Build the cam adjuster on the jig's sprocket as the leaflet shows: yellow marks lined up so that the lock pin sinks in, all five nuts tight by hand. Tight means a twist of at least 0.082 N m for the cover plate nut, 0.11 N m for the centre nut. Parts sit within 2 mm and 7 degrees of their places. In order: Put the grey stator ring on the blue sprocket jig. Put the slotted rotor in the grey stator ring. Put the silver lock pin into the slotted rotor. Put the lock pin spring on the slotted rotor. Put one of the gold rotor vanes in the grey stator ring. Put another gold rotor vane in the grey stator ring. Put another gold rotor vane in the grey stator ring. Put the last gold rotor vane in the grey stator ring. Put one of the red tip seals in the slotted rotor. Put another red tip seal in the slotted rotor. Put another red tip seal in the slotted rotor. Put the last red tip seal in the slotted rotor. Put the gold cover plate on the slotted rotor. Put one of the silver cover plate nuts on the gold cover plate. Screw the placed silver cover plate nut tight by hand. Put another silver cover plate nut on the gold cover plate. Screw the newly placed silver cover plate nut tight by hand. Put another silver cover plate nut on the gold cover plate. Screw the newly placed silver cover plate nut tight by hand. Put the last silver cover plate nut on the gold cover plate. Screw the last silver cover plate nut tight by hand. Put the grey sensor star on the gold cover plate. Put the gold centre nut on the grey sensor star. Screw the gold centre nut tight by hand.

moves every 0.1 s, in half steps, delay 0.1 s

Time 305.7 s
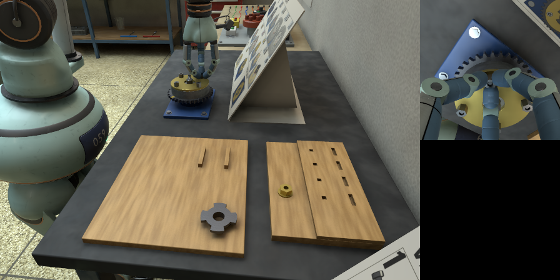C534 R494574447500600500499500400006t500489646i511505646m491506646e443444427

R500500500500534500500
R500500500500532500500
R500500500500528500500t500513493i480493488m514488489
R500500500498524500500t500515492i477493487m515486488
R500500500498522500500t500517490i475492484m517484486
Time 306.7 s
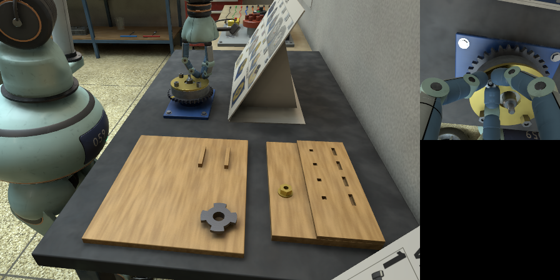C534 R494574447500600500452500412006t500489646i512503646m493507645e443444427

R500500500500516500500i474494484m515482486
R502500500500514500500
R502500500500514500500
R500500500500514500500t501516490i473495484m515481486
R500500500500512500500
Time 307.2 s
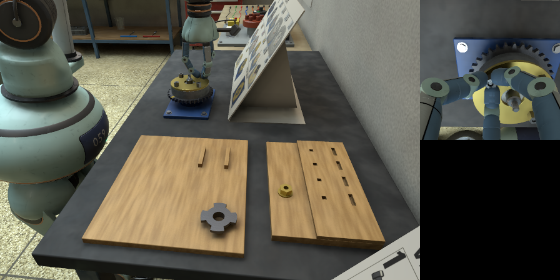C534 R494574447500600500440500420006t500489646i512503646m493507645e443444427

R500500500500508500500t501516490i473496484m514481486
Rt501516491
hold
hold
R500500500500506500500t501516491i472496484m514480486
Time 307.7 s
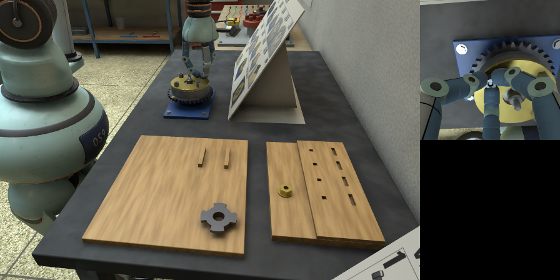C534 R494574447500600500436500423006t500489645i512504646m492507645e443444427

R500500500500510500500t501516491
Rt501516491i472497484
Rt501516491m513479486
Rt502516491
Rt502516491
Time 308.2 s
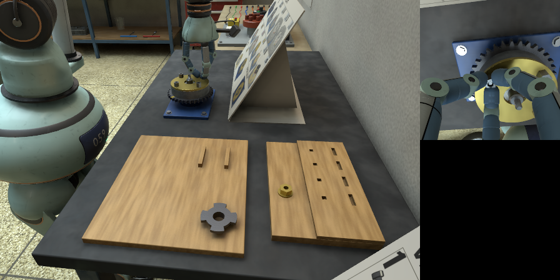C534 R494574447500600500433500426006t500489645i511504646m492507645e443444427

Rt501513493i479494488m513487489
R500498500t500504498i492499497m504494497
Rt500499500i501500500m499500500
R500496500t500497500i502502500m497501500
R500496500t500497500i502502500m497501500
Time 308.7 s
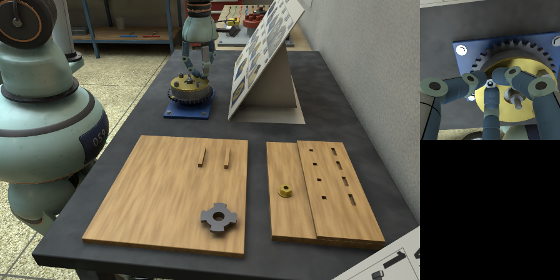C534 R494574447500600500433500426010t500487646i513504647m491508646e443444427

R500496500
hold
Ri501502500m498501500
Rt500499500m497501500
R501496498t500494501i505505500m493503501
R502474489500492500500t500482501i515510500m483508501
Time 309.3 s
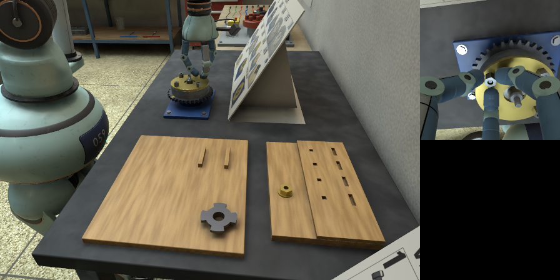C534 R494573447500600500433500426015t500484646i515507647m487509646e442444426

R502456473500478500500t500478500i518512500m481510500
R505466435500450500500t500484500m485508500
R509490399500424500500
R511506380500410502500
R512510378500408502500
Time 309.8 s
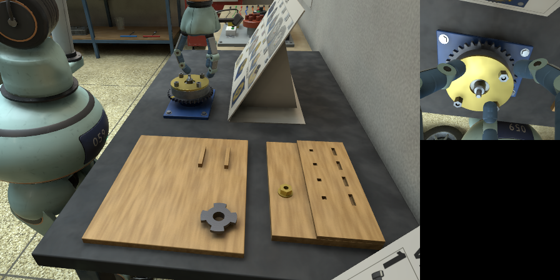C534 R496567431500600500470500405060t500462647i533519647m467519647e437441419

R512512374500406500500
R510512376500406498500
R511512378500406498500
R512512376500406500500
R512512378500406500500
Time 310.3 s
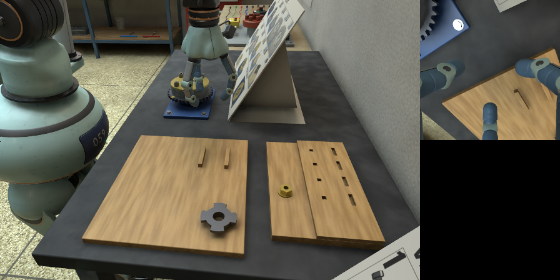C534 R498569400500600501546501411061t500461647i534520647m467519647e441443412

R512512374500404498500
R512512376498406499500
R512514374498406499500
R514514374498404500500
R512514376500406500500
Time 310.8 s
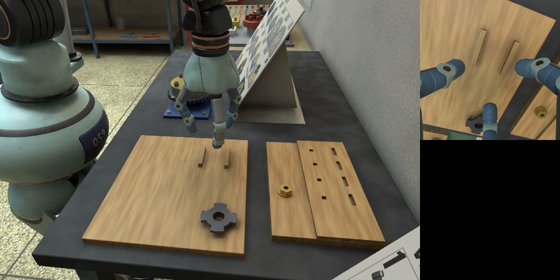C534 R502572367500600501598500478061t500461647i534520647m467519647e448449398

R512514378500406498500
R511516382498410499500
R510532409498432499500
R507544441498454500500
R504536472498478500500
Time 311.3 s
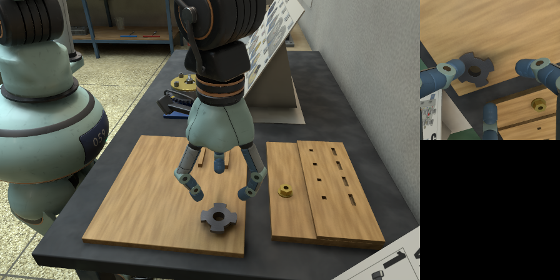C534 R504577336500600501583500555061t500461647i534520647m467519647e455460381

R502518491
R500506500
hold
hold
hold
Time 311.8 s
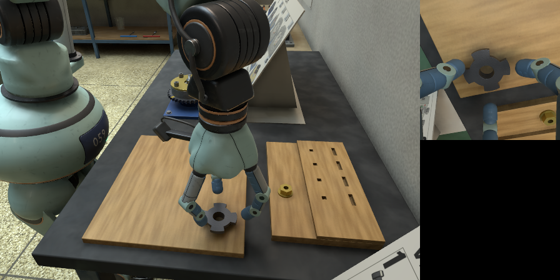C534 R505582332500600500578500563061t500461647i534520647m467519647e457463378

R500510500
R498522500
R498524500
R500520500t500505500i496497500m504497500
R500512502
Rt500506500i496497500m504497500
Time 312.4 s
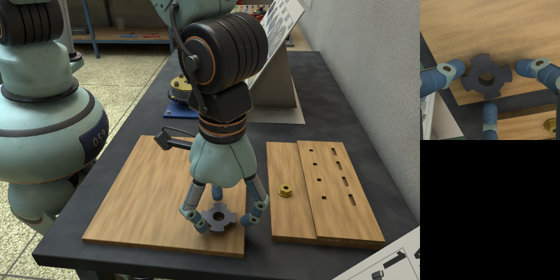C534 R505586332500600500578500563060t500462647i533519647m467519647e459465377

Rt500506500i495498500m504498500
Rt500506500i495498500m504498500
Rt500501500i499500500m504498500
Rt500503499i496497499m504498499
Rt500507497i492494497m508496497
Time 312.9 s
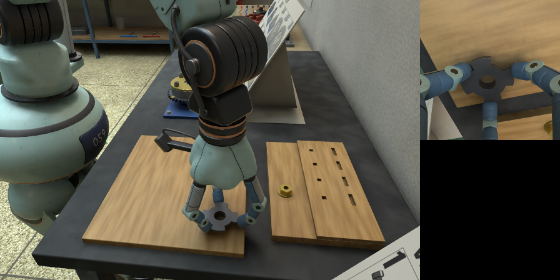C534 R505587333500600500578500563049t500468647i529517647m472516647e459465377

Rt500511496i488492495m511494495
Rm511494496
R500496500t500509497
R499480504500498500500m510494497
R497464515500494500500
R491458547500480500500
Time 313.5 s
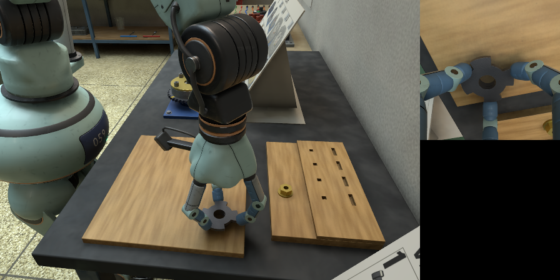C534 R505585333500600500577500563046t500470646i528516646m473516646e458464377

R486460581500466500500
R482470607500456500500
R480478618502452500500
R478480618502452500500
R479480620502450500500
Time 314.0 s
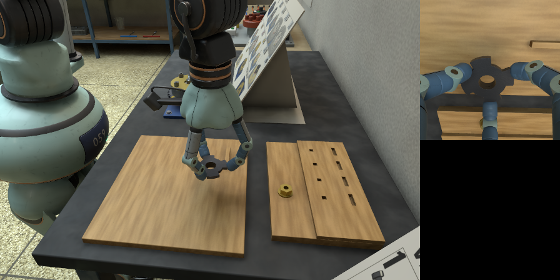C534 R501576355500600499554500584047t500470646i528516646m473516646e451452392

R479480620502450501500
R479482622502450501500
R478482624502450500500
R479480622502450500500
R479480620500450502500
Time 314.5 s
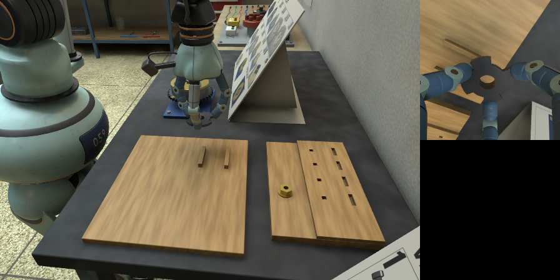C534 R495572388501600500510500599047t500470646i528516646m473516646e441443408

R479480622500450502500
R481482620502450500500
R481482620502450500500
R481482620502450501500
R481488613502452501500
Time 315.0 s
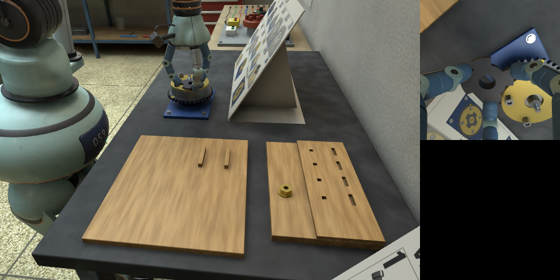C534 R489566421501600499464502593047t500470646i528516646m473516646e431439418

R487508591502462501500
R492526561502476501500
R497526531502488501500
R500516510
R498506500502500500500
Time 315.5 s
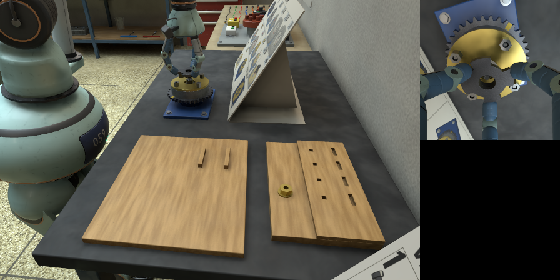C534 R485569442500600499438501578047t500470646i528516646m473516646e434440423

hold
hold
R502500500
hold
hold
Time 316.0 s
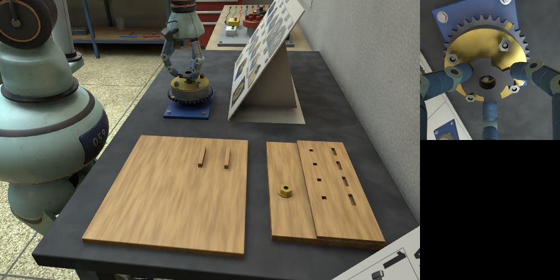C534 R485570442500600500438500578047t500470646i528516646m473516646e434440423

R502502500500498500500
R502504500498496499500
R502506500
R500508500
R500508500i490492496
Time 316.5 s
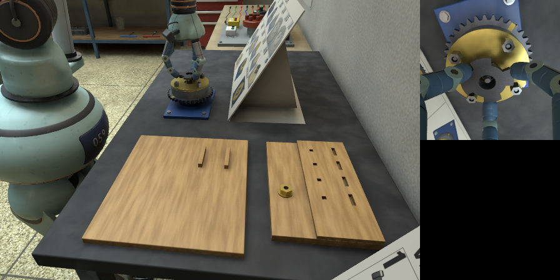C534 R486571442501600499437501577047t500470646i528516646m473516646e435440423

R500506500
R500504500
hold
hold
hold
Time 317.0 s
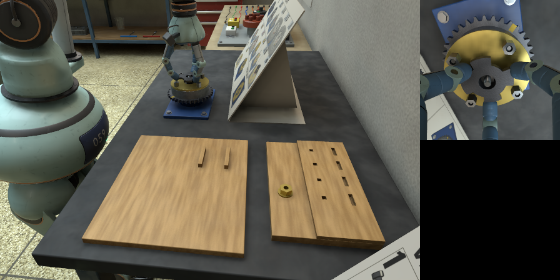C534 R486572442501600499437501577047t500469647i528516646m473516646e436441424

Rt500505499i494496499m505497499
Rt500501500i499500500m501500500
Rt500498500i502501500m498501500
Rt500496500i503502500m496502500
Rt500496500i503502500
Rt500496500i502501500
Rt500496500
hold
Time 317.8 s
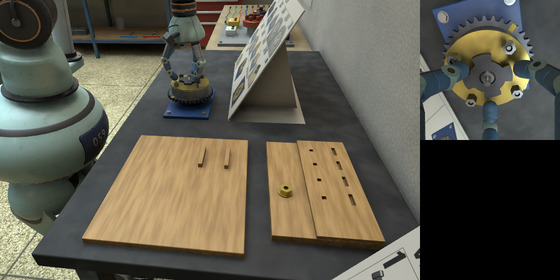C534 R486572442501600499437501577055t500466647i532519647m469518647e436441424

R503486493500502500500t500511500i490494500m510494500
R509462486500506500500
R521458460500516500500t500512500i489494500m511494500
R537478421500532500500t500504499i494497498m506497498
R553498395500542500500t500513495i482490492m517490492
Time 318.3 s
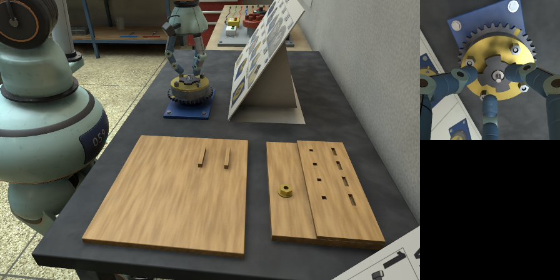C534 R489566435501600499444501583032t500477647i522513647m479512647e432439421

R557512386500546500500t500504499i495497498m505497498
R557516384500546500500t500511496i487492494m513492494
R559516382500548500500t500498501i502501502m498501502
R559518383498546500500t500494503i507504504m493504504
R559518383498546500500
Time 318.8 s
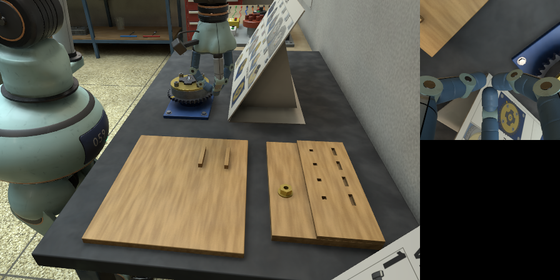C534 R504568405500600501483499599009t500485644i510506643m490506642e442443414

R559518382498548500500
R559516383498548499500
R557518386498546499500
R559518382498548499500
R559518383498546500500
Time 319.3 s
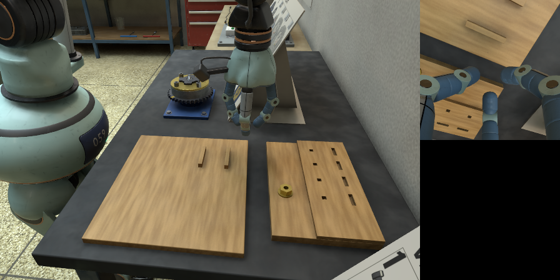C534 R520573373500600500526500597026t500479647i518511646m482510646e457454401

R559520383498546500500
R550528400498540499500
R535542428500530498500
R520542462500516498500
R509528486
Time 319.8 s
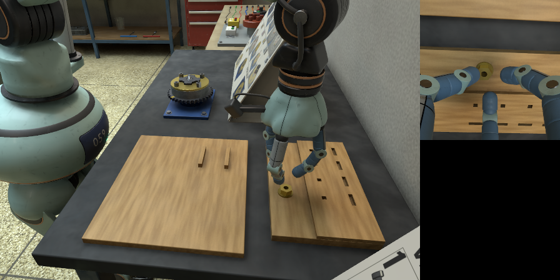C534 R532580348500600501557500582026t500479647i518511646m482510646e468470386

R501510498
R498504500498500500500
hold
R502500501
hold
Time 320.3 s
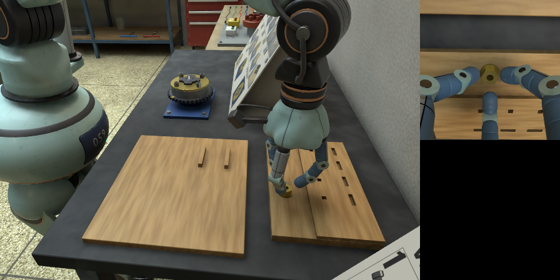C534 R533583347500600500558500581026t500479647i518511646m482510646e470473384

R500504500
R502512500
R502518500500498500500
R502518500
R500514500t500506500i496498500m504498500
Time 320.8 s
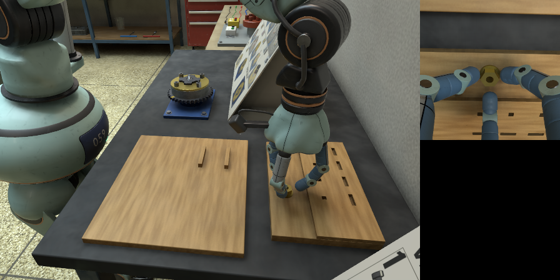C534 R533585347500600500558500582026t500479647i518511646m482510646e471474384

hold
Rt500506500i496497500m504498500
Rt500506500i496497500m504498500
Rt500501500i498499500m504497500
Rt500503498i497498498m503498498
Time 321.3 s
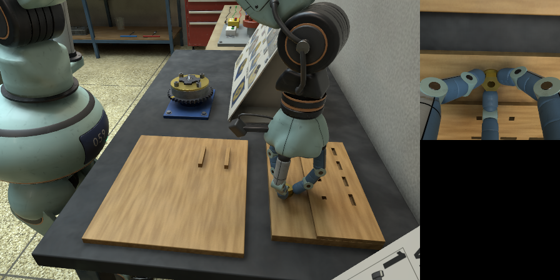C534 R533587347500600500558500582016t500485648i515509647m486509647e472475384

Rt500507496i492495495m507495495
Rt500511494i487493493m511494493
R498490500t500509496i490494495m509495495
R499474502
R492460516500488500500t500508497
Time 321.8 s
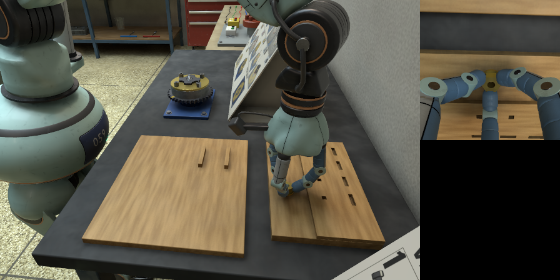C534 R533585347500600500558500582014t500486646i514509646m487508646e471475384

R478454544500468500500
R464458572502450500500
R454468595502434500500
R448476605500426500500t500509495i489493494m511494494
R445478607500424502500t500511495i487492493m512493494
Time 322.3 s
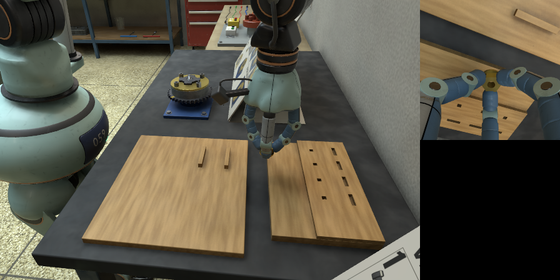C534 R523575367501600499512500599014t500486647i514508646m487508646e461458396

R445478607500424502500t500511494m513493493
R447480607502424501500
R445480607502424501500
R445478607502424501500t500510495
R447478605502426501500
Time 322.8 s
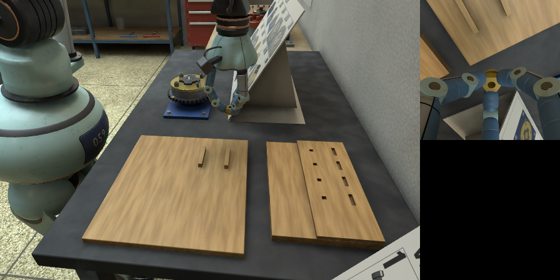C534 R510570394500600499450501587014t500487646i514509646m487508646e450448408

R448480605502424501500
R449480606502424501500
R447478609502424500500
R447478607502424500500
R448480605502426501500
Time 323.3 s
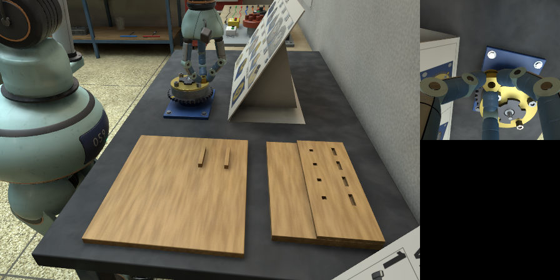C534 R495564422501600499406501533014t500487646i514509646m487508646e435440417

R455496591502436501500
R468520565502454501500
R482528539502472501500
R495522515
R501510504
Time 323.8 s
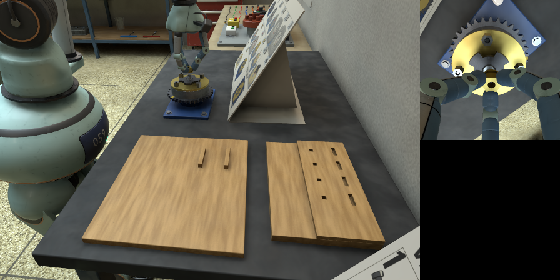C534 R486566440500600500401500489014t500487646i514509646m487508646e431439422

hold
R500500500
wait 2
R502504500
R504508501
R502512501
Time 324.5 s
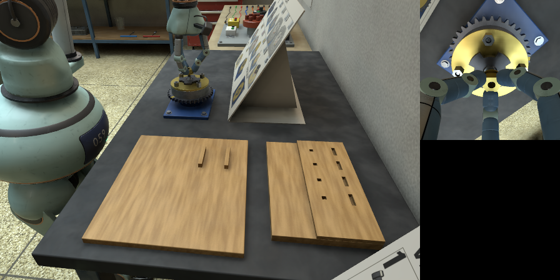C534 R486567441500600501401500490014t500487646i514509646m487508646e432439422

R500514500
R500510500
R500506500
Rt500508496i488492493m512492493
Rt500507497i489493494m510493495
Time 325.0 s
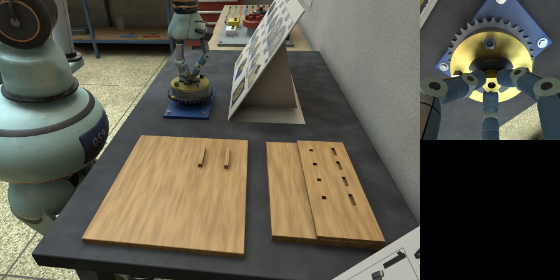C534 R487570441500600501401500490014t500487646i514509646m487508646e435440423

Rt500508496i488492493m512492493
Rt500510495i487491492m513492492
R502502500500508500500
R500502500498548500500m513492493
R500500498498594500500i487492493
R500500498500616500500
R500502498500618500500
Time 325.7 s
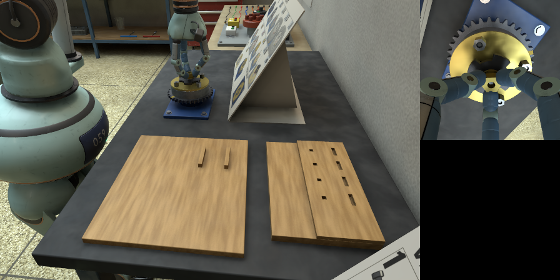C534 R486570441500600500403500526013t500487646i514508646m487508646e435440423

R498502500498618500500
R498500500498620500500
R498502500498620500500
R498502500498622500500
R500500500500622500500
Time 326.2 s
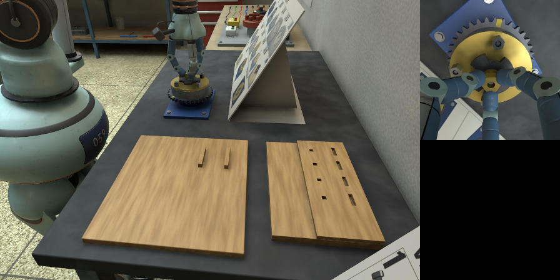C534 R486570440500600500479500598013t500486646i514508646m487508646e435440423

R500502500500620500500
R499502502498622500500
R499500502498618500500
R500502502500618498500
R500502502500620498500
